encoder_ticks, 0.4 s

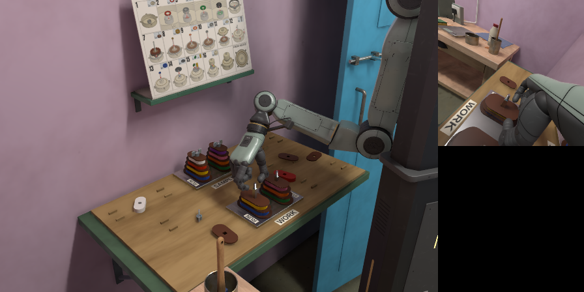R joints -52 -2 110 40 -98 -52, 180 364 85, -20 -9 -97, -46 89 2, 27, tips 22 24 129, 22 88 131, 8 53 89, -13 48 79. Torso joints 778. Base. Camera -803 756 777, 85 -25 -46, -29 -96 -2
1455,2025,3296,2500,931,1459,27,22,24,129,22,88,131,8,53,89,-13,48,79,778,0,0,2048

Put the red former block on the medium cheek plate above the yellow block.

1592,2056,3260,2502,851,1267,28,22,24,129,21,89,130,8,53,89,-13,48,80,778,0,0,2048
